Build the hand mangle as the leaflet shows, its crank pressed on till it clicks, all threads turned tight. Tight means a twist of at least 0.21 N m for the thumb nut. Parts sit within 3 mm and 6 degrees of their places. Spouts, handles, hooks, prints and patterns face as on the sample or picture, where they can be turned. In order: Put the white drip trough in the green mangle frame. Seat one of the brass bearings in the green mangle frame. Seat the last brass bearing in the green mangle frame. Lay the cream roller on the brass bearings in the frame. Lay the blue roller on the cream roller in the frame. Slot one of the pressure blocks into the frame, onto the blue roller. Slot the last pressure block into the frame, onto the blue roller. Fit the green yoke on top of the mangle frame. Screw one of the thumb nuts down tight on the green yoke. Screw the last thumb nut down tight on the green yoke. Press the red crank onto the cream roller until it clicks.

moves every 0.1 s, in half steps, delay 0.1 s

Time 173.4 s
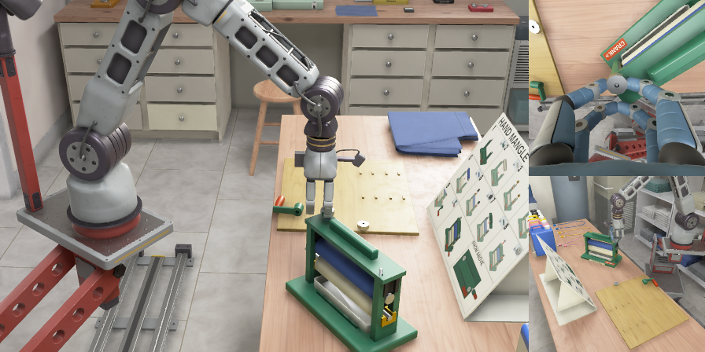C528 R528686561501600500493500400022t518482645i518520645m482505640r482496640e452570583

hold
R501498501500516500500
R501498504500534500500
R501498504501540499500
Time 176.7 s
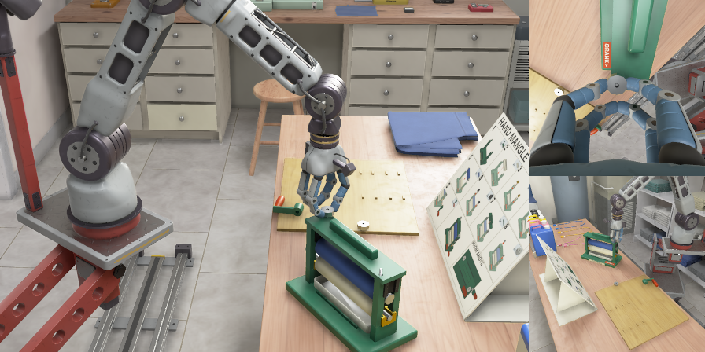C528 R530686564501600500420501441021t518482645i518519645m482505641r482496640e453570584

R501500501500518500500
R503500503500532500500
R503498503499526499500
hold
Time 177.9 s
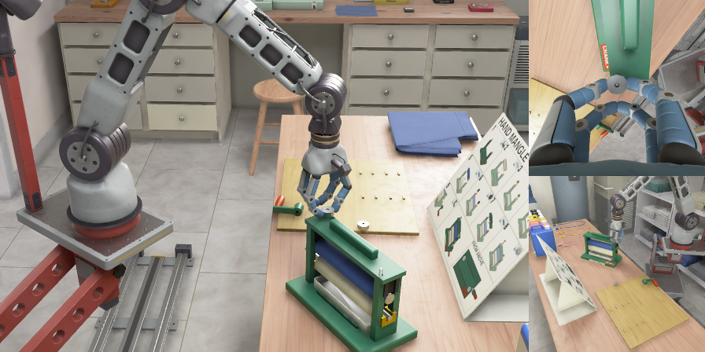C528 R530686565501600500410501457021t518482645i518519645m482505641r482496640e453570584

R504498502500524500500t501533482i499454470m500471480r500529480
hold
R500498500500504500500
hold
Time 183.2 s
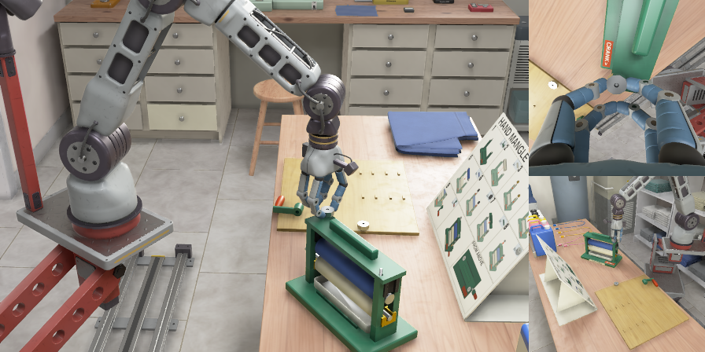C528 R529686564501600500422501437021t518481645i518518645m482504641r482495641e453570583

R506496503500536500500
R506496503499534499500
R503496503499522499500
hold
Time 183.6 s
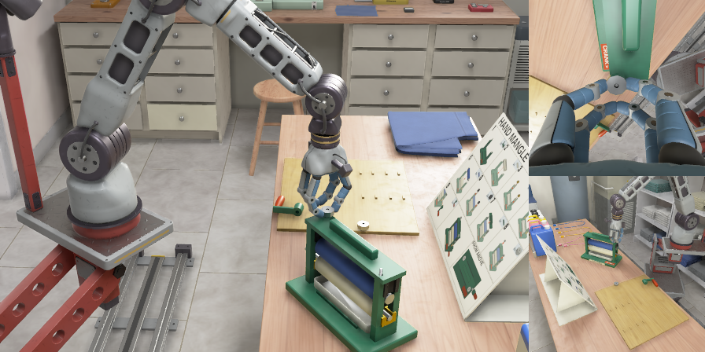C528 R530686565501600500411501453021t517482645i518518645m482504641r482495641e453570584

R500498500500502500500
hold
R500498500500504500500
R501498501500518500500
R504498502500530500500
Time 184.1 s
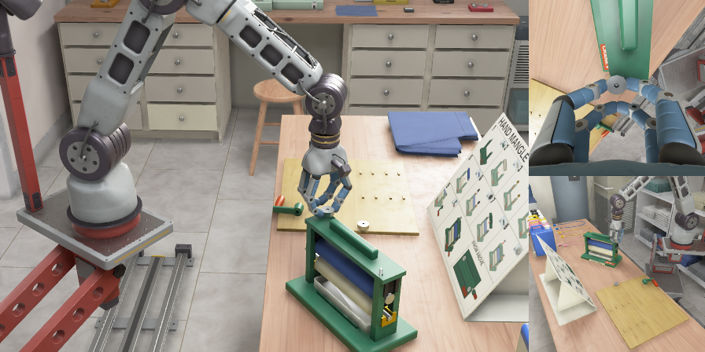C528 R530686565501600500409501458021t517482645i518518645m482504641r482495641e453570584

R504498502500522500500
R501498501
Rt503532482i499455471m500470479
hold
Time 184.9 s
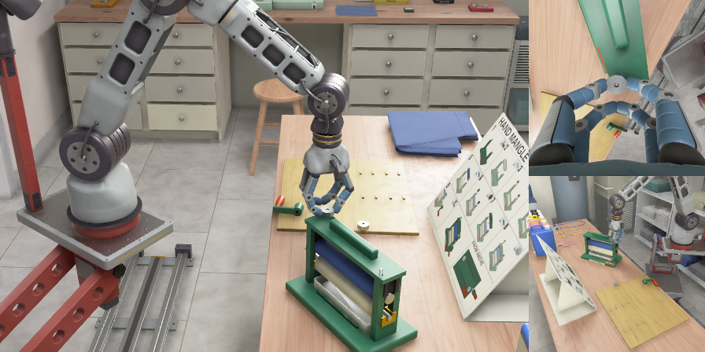C528 R531686565501600500402501478021t518482645i518519645m482504641r482495641e454571584

Ri498455471
Ri498454471
R500498500500504500500i498454471
Ri498454471
Rt501525487i498463480m500477485r500524485
Rt500509497i499486496m500491496r500509496
Rt500499500i500500501m500500501r500501500
Ri500501500m500501500r500499500
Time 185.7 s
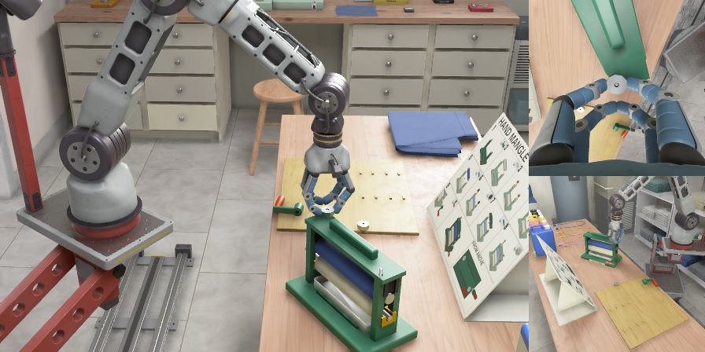C528 R531686565501600500402501480023t517480646i518520646m482505642r482494642e454571584

hold
Rt500500499i500500499m500500499r500500499
Rt500498499i500502499m500502499r500498499
Rt501495500i500504500m500509502r500491502
Rt501494501i500505500m500514504r500487504
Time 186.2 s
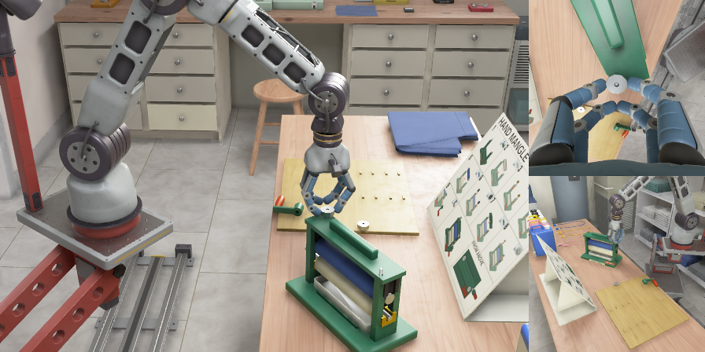C528 R531686565501600500402501481028t517478645i518522646m482508641r482492641e454571584

Rt501496501i500503500m500514504r500487504
Rt500499501i500501501m500510503r500490503
Rt500501501m500506502
Rm500504501
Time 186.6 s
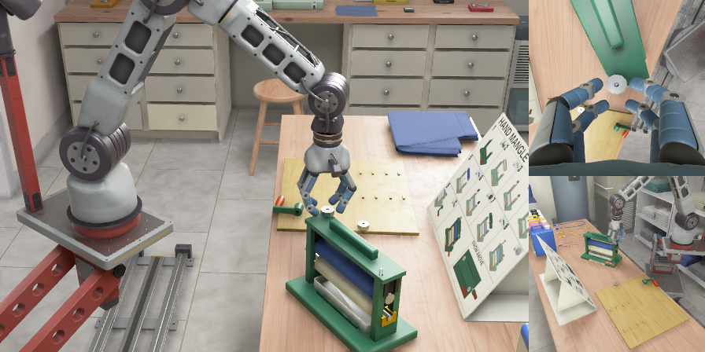C528 R531686565501600500402501481036t518474647i518526647m482523646r482477646e454571584

Rt500501500r500498501
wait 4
R500502500
hold
hold
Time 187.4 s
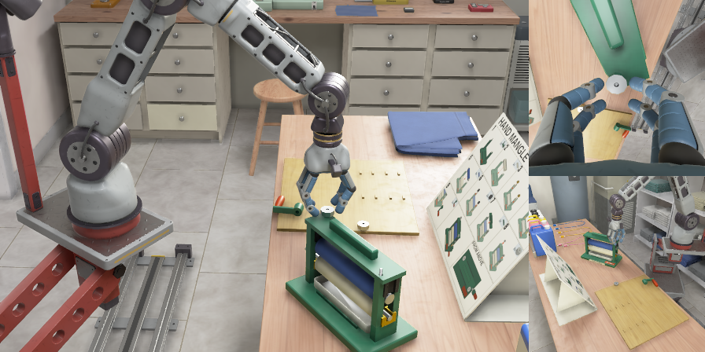C528 R531686565501600500402501481035t518475647i518526647m482525646r482475647e454571584

hold
R501486501
R503474506500498500500
R512474522500488500500
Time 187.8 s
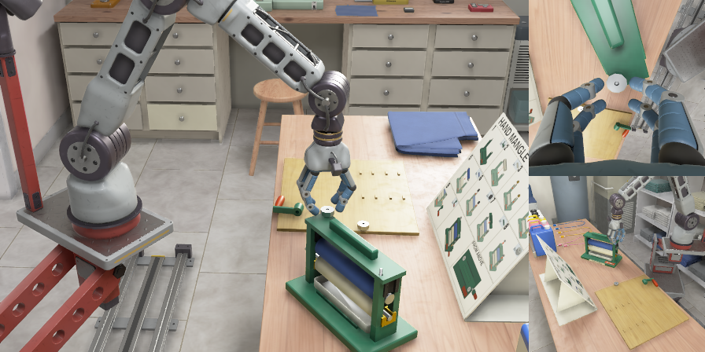C528 R532683566501600500402501481035t518475647i518526647m482525646r482475647e453570584

R523482536500478500500
R527496543500468500500
R525506542500464500500
R524510540500462500500
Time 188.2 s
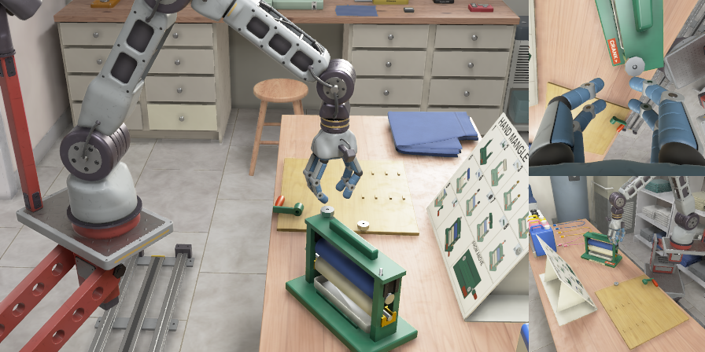C528 R537682574501600500408501460035t518475647i518526647m482525646r482475647e455571588

R523510539500462500500
R521512538500462500500
R520512536500464500500
R521514535500464500500
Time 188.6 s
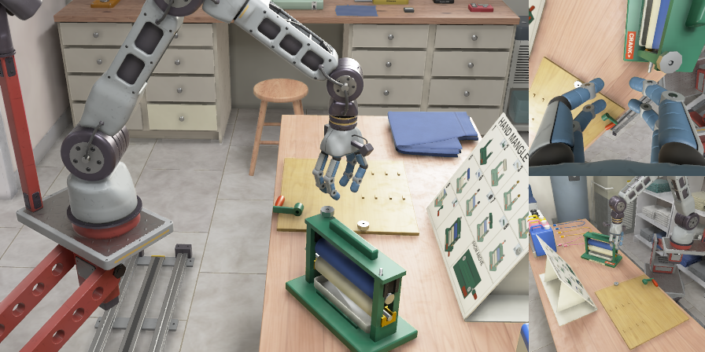C528 R542684583501600499423500436035t518475647i518526647m482525646r482475647e460574591

R520514533501462499500
R520512533501462499500
R519512532500464500500
R519514532500464500500
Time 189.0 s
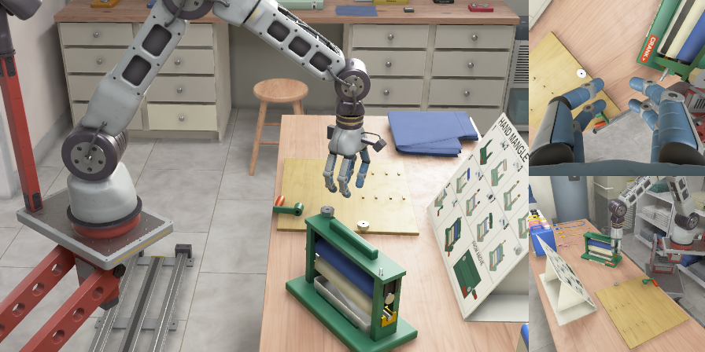C528 R546687590501600500444500417035t518475647i518526647m482525646r482475647e464576593

R517514530500462500500
R517514530500462500500
R517516530500462500500
R519518529500462500500
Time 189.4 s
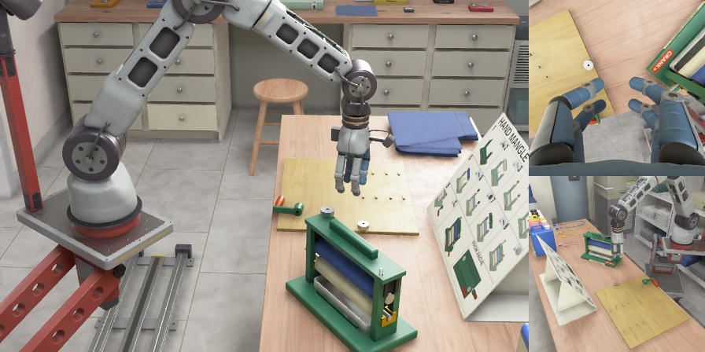C528 R550690596501600500470500405035t518475647i518526647m482525646r482475647e468579596

R519518529500464500500
R516520529500464500500
R515522527501462499500
R516522526501462499500
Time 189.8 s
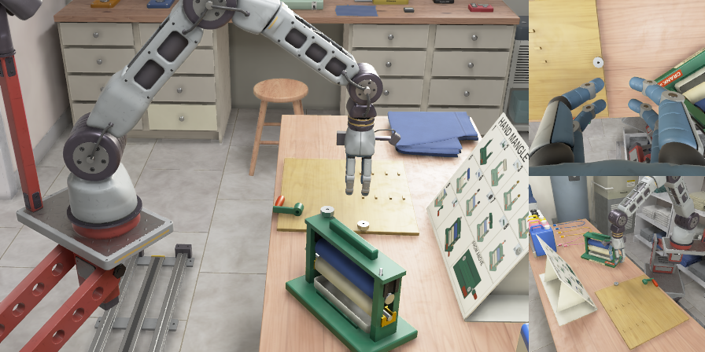C528 R554695603501600500498500400035t518475647i518526647m482525646r482475647e472583599

R516526526500464500500
R516528526500464500500
R515530525500462500500
R512534522500462500500
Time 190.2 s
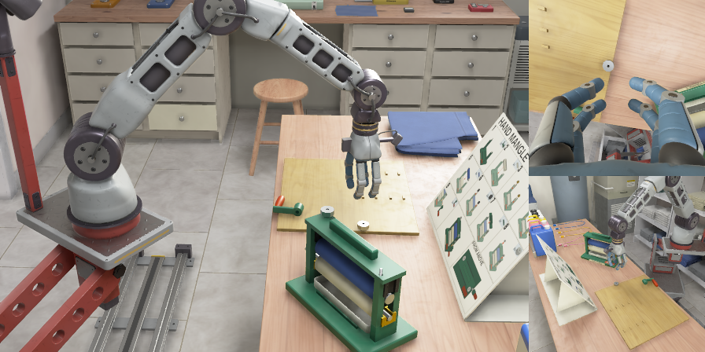C528 R558701608501600500526500404035t518475647i518526647m482525646r482475647e477587602

R511536520500462500500
R511538517500464500500
R509544513500464500500
R507546510500464500500
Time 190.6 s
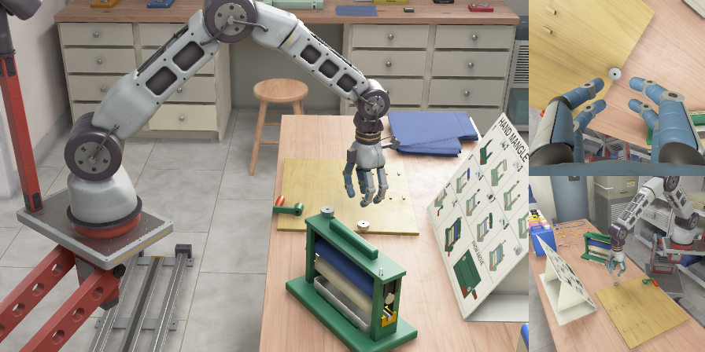C528 R560709612501600500552499415035t518475647i518526647m482525646r482475647e482592604

R504546507501466499500
R501538504501474499500
R501528501500482500500
R501514501500490500500
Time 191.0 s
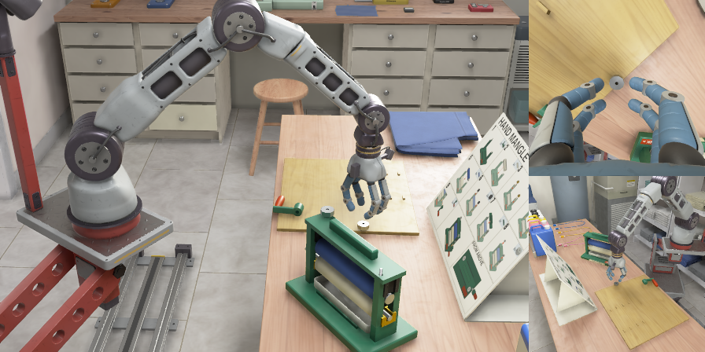C528 R561718613501600500568499427035t518475647i518526647m482525646r482475647e485597605

R500506500
hold
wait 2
R500510500t500503500i500496500m500497500r500504500
R500524500t500505500i500494500m500495500r500505500
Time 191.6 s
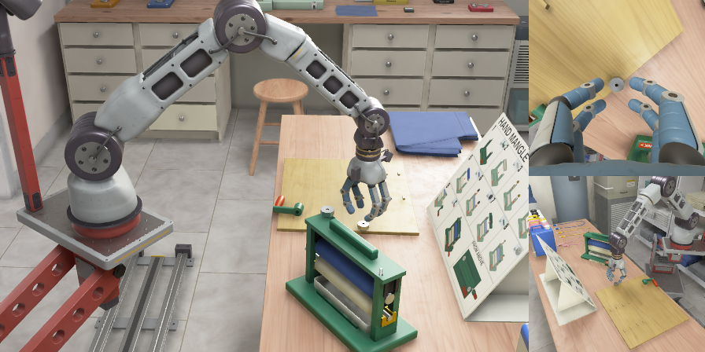C528 R561719613501600500569499428035t518475647i518526647m482525646r482475647e486597605

R500536500t500505500r500505500
R500540500t500504500i500496500m500495500r500504500
R500534500t500508498i500487496m500489497r500512496
R500522500t500501500i500498500m500499500r500502500
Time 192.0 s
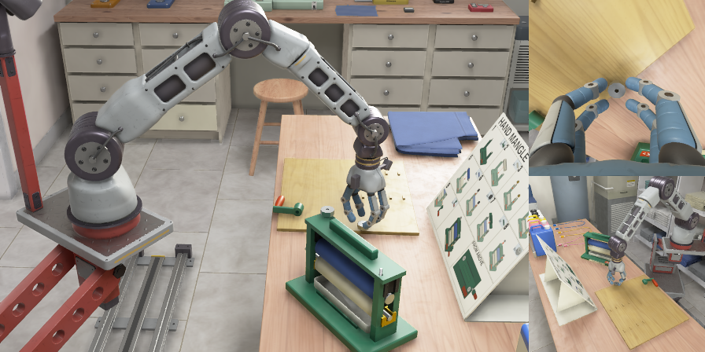C528 R561727613501600500569499428020t518482646i518518646m482518646r482482646e489601605

R500510500i500501500m500501500
Rm500504502
hold
Rr500499500
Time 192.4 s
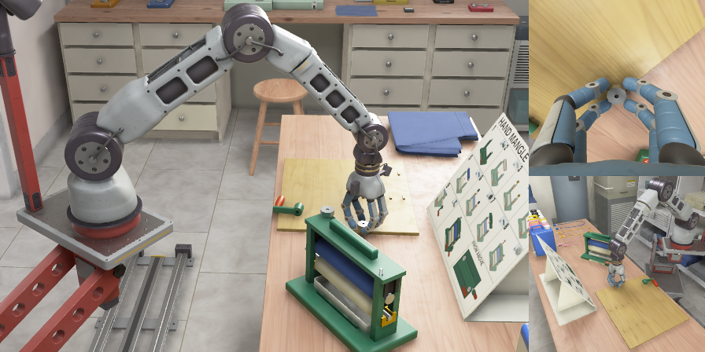C528 R561728613501600500569499428021t518481646i518518646m482519647r482482647e490602605

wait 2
Rt500503500i500497500m500496500r500504500
Rt500505500i500495500m500494500r500505500
Rr500505500
Rt500505500i500495500m500494499r500505500
Rt500501500i500499500m500498499r500501500
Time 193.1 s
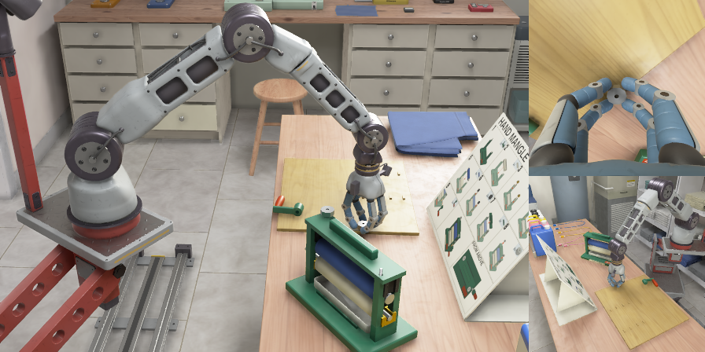C528 R561728613501600500569499428010t518487647i518513647m482513647r482488647e490602605

Rt500504499i500494498m500493498r500506498
Rt500508497i500488495m500487495r500512495
Rt500510496i500487494m500485494r500514494
Ri500490496m500488495r500511495
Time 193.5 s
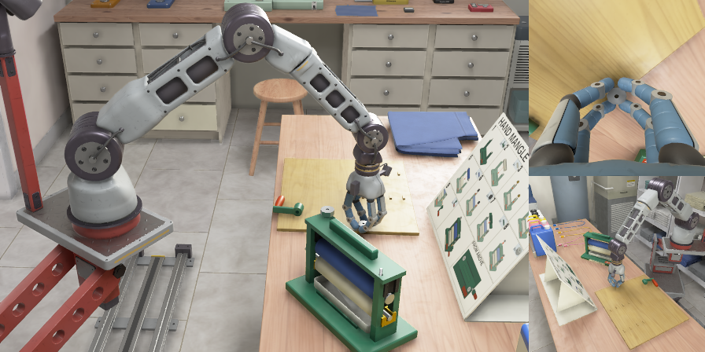C528 R561728613501600500569499428000t519492645i518507644m482507645r482493645e490602605

Rt500505498i500493498m500492497r500508497
hold
hold
R500484500
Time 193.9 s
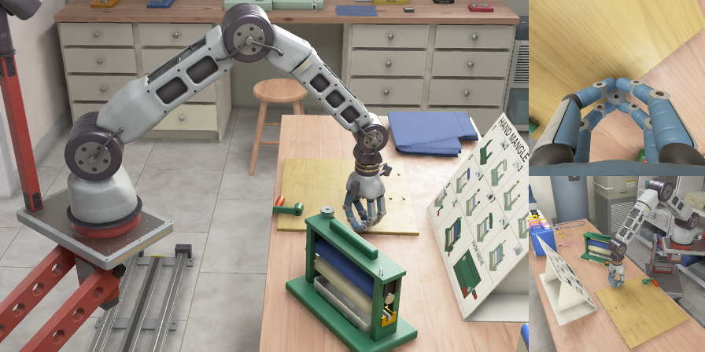C528 R561728613501600500569499428000t519492645i518506645m482506645r482493645e490602605

R500468500500498500500
R499448499500490500500t500504499i500495498m500494498r500507498
R500434497500478500500t500503499i500496499m500495498r500506498
R500430494500468500500
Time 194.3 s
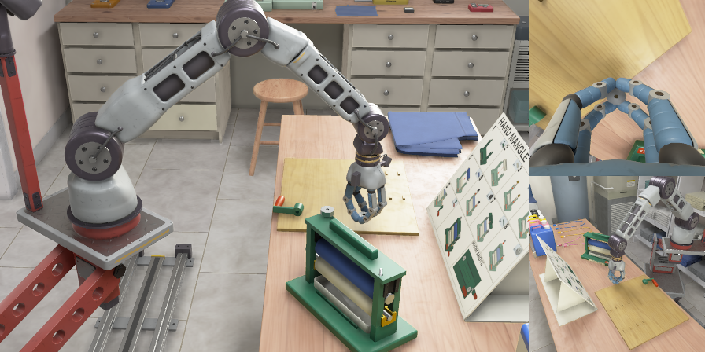C528 R561716612501600500577499436000t519492645i518507645m482507645r482492646e485596605

R500434492500464503500t499502499i500497499m500497498r500504498
R499436487500462503500i500498499m500498499r500503499
R499440484500462500500t499501500i500499500
R498444483500462500500m500499500r500502500
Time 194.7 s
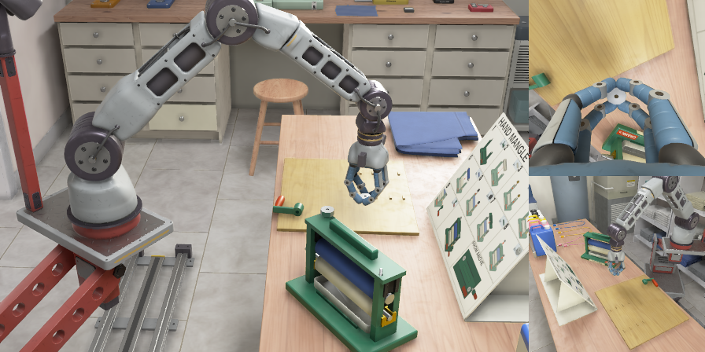C528 R560704610501600500591499458000t519492646i518507645m482507645r482492646e480590603

R499448482500462500500t499500500i500500501r500501500
R499450476500462500500m500499500
R500454473500462500500i500501500m500501500r500500499
R500458470500462500500
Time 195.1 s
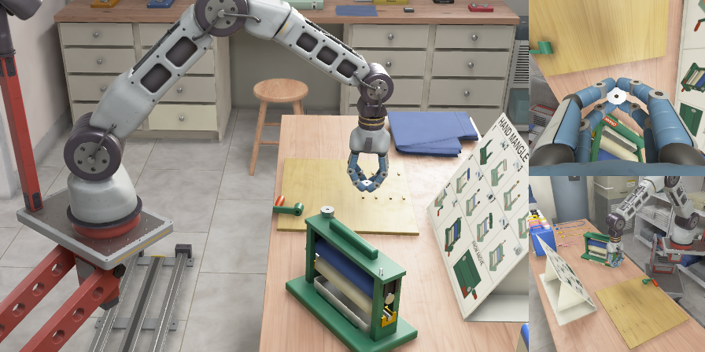C528 R560692604501600500599499489000t518491646i518507646m482508646r482492646e476586600

R500462465500462500500r500499500
R500466462500462500500t500499500
R499470460499462501500
R499474458499462501500
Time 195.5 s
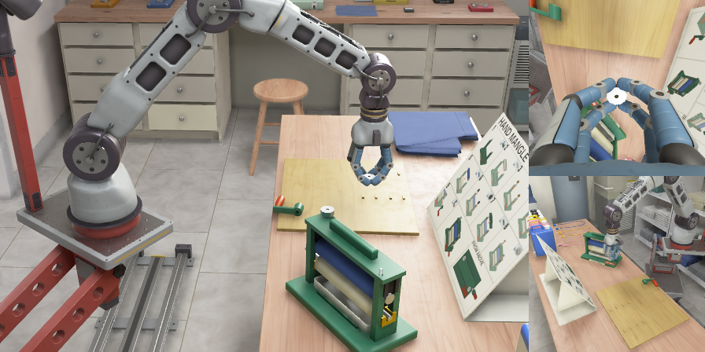C528 R560685596501600500598499518001t519491646i518508645m482508646r482492646e473583597

R499480458500462500500t500501500i500499500m500498500r500502500
R499484455500464500500t500503499i500497499m500497499r500503499
R497486453500462500500
R497490453500462500500t500502500
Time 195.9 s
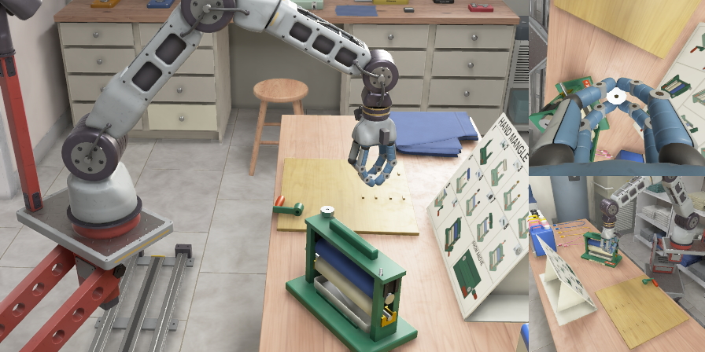C528 R559682587501600500591499542000t519492646i518507645m482508646r482492646e471582592

R499492455500462500500t500501500i500499500m500499500r500502500
R500494453499462501500t499500500r500501500
R500496453499462501500i500501500m500500499
R497496453500462500500t499499500m500500499r500500499
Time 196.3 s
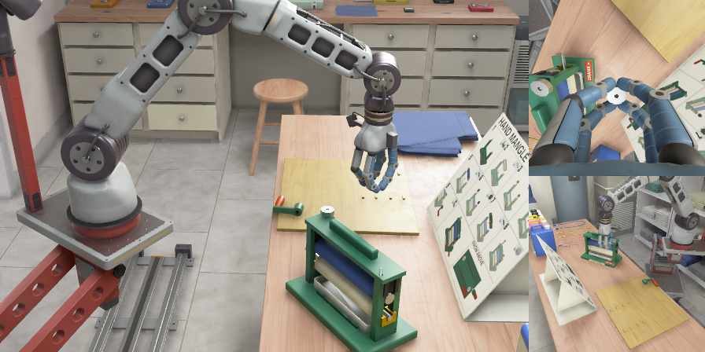C528 R559680577500600500575500566000t519491646i518508646m482508646r482492646e471582588

R497496453500462500500
R497494453500462500500r500499500
R499496455500462500500m500500501
R499494455500462500500r500500501
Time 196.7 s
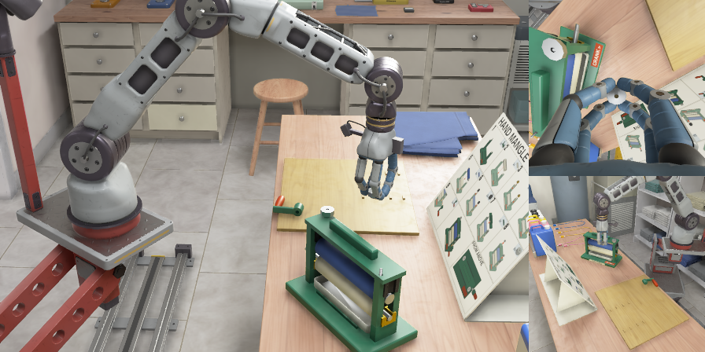C528 R558679567500600500553500585001t519491646i518508645m482508646r482492646e471582583

R500496453500462500500t500501500i500499500m500499500r500501500
R499494452500462500500
R499496452500462500500i500500501m500500499
R499494452500462500500t500499500m500501500r500499500
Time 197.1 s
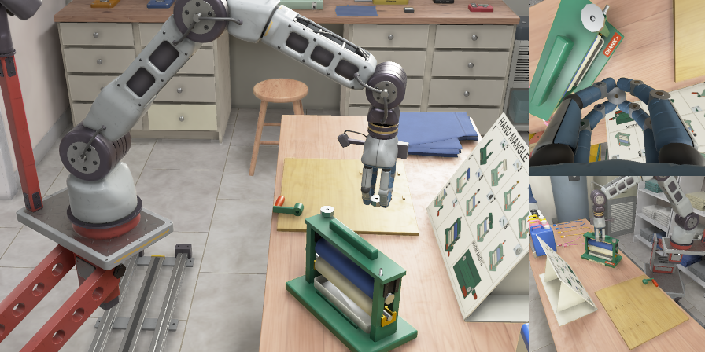C528 R558678556500600500527500596001t519491646i518508646m482508646r482492646e471583579

R499494452500462500500
R497494450499462499500
R497494450499462499500i500501500
R497494450499462501500
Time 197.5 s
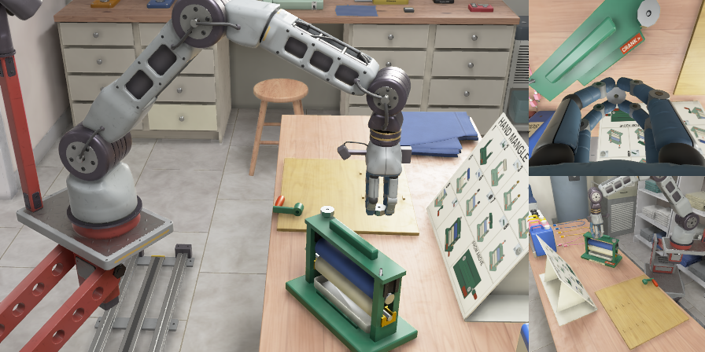C528 R557677545501600500498500600002t519491646i518508646m482509646r482491646e471584574

R499496449499462501500
R499496446500462500500
R499494446500462500500
R498494445500462500500
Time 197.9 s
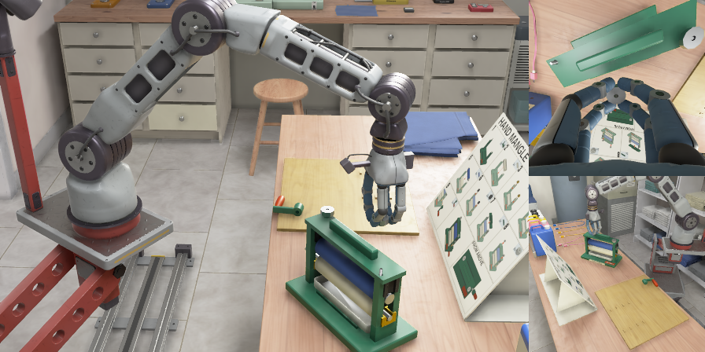C528 R557676533500600500466500594002t519490646i518509646m482509646r482491646e472587568

R498496445500462500500
R498496442500462500500
R498496439500462500500
R498498436500464500500
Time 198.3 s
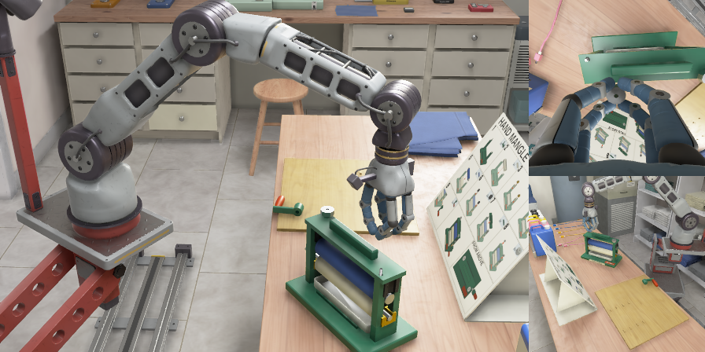C528 R556675519500600500441500581003t519490646i518509646m482509646r482491646e473591562

R499500438500466500500
R499506455500472500500
R500512473499480499500
R499510490
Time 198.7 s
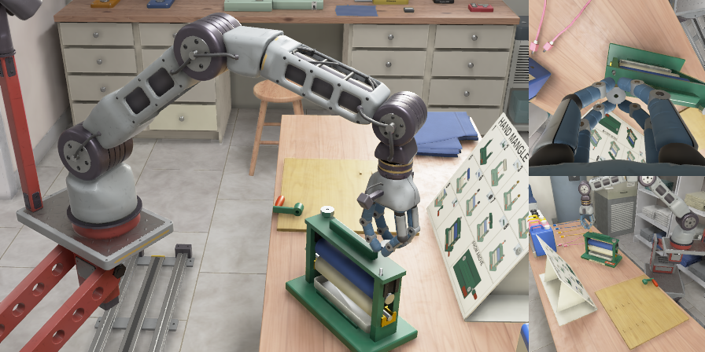C528 R556677511501600500427501568003t519490646i518509646m482509646r482491646e474595557

R499504496500498500500
hold
hold
hold
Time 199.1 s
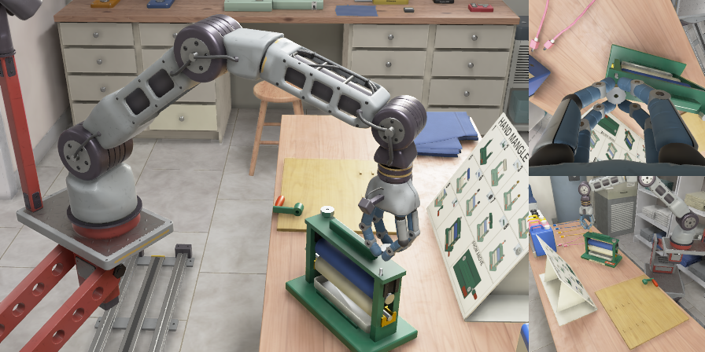C528 R555677511500600500427500568003t519490646i518509646m482509646r482491646e474595556

R495506494499500501500
R489512488500498503500
R488518487
R488520490
R492518494
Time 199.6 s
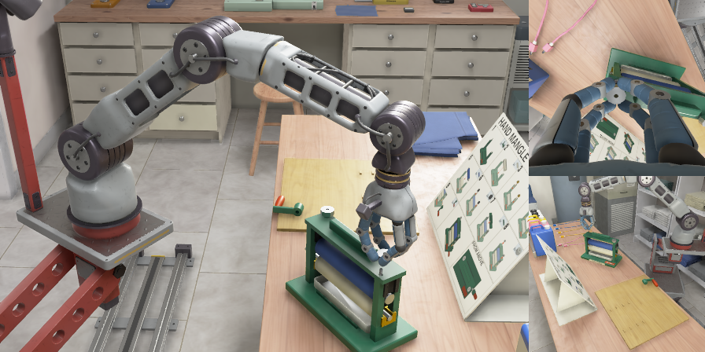C528 R553681508499600500426499568003t519490646i518509646m482509646r482491646e474595555

R497516497
R500516500
R500514500
R500512500
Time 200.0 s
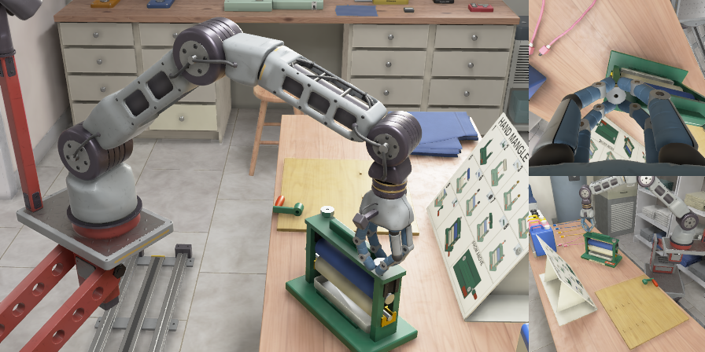C528 R552684508499600500426500568003t519490646i518509646m482509646r482491646e474596554

R500512500
hold
hold
Ri500499500r500501500
Rt499501500m500499500
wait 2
R500504500499546501500m500501500
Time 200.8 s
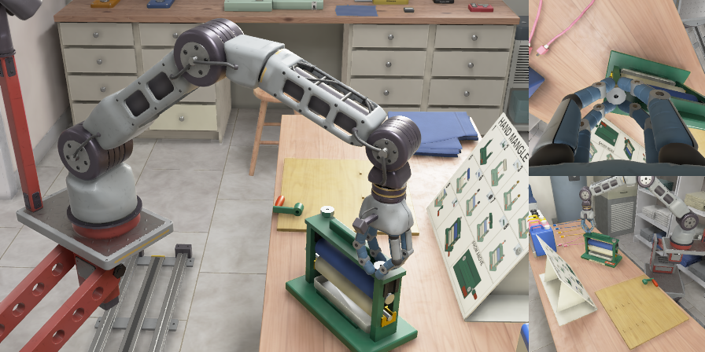C528 R553685508499600500426500568002t519491646i518509647m482509646r482491646e474596554

R500504500499592501500
R499504499499610501500
R499502499499612501500r500499500
R499502499497612500500
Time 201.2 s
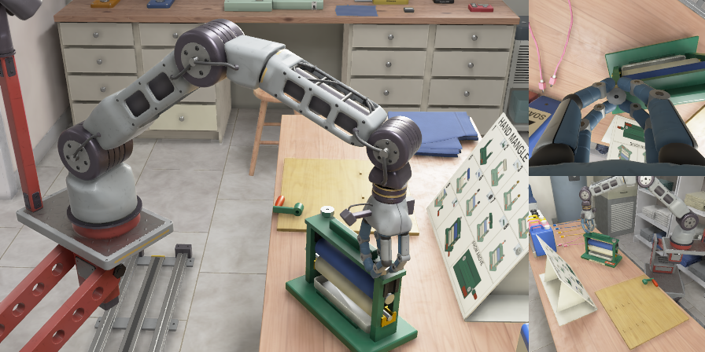C528 R553685508499600500481500598002t518490646i518509646m482510646r482492646e475597554

R497504500497612500500
R499502501499612501500m500499500
R499502501499612501500
R497502500497610500500
